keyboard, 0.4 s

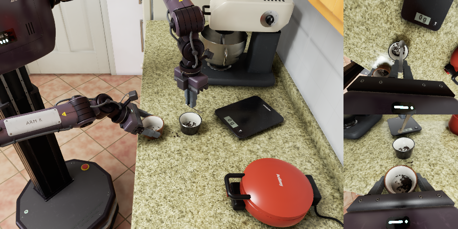R -53 726 729, 75 62 23, 29 0 -96, 83. L 76 628 743, 7 100 -3, 64 -7 -77, 11. Camera 762, 1 68 74, 100 -2 0

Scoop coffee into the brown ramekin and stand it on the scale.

R> x13 L> a1 s3 k1 q32 j1 x11
